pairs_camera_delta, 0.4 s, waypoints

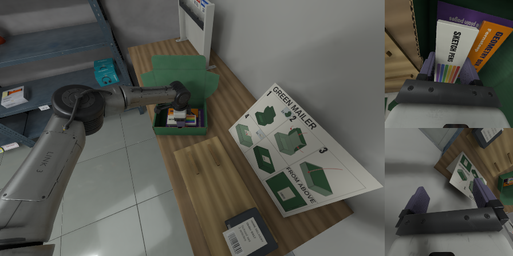R 428 128 120, 0 55 84, -97 -20 13, 94. L -54 -43 743, 0 55 84, 0 -84 55, 52. Base. Head 14 57. Camera 667, 0 -54 -84

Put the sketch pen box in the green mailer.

R: position x=+0 y=+0 z=+0 | L: position x=+0 y=+22 z=+33 rotation rx=+0.1 ry=+0.0 rz=-0.1 grip=+15 | base forward=+0 left=+0 turn_left=+0.0
